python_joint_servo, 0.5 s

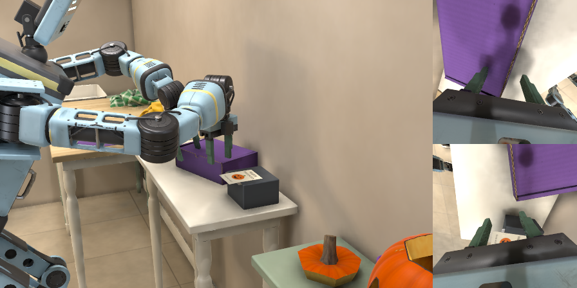R joints 111 32 -70 81 79 -102 -67, 601 -211 109, 1 0 -100, 93 38 1, 60. L joints 134 2 -112 80 90 -74 10, 571 -16 72, 26 11 -96, -89 -37 -28, 70. Torso joints 345. Base. Camera 88 -1473 584, 35 88 -30, 93 -38 -2
right.servo_j([1.940, 0.562, -1.219, 1.405, 1.375, -1.788, -1.163])
right.gripper.move(0.060)
left.servo_j([2.339, 0.033, -1.950, 1.390, 1.578, -1.293, 0.174])
left.gripper.move(0.070)
torso.move(0.345)
base.move(0.000, 0.000, 0.000)

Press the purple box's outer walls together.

right.servo_j([1.941, 0.562, -1.219, 1.404, 1.374, -1.789, -1.163])
left.servo_j([2.401, 0.046, -1.922, 1.389, 1.648, -1.328, 0.136])
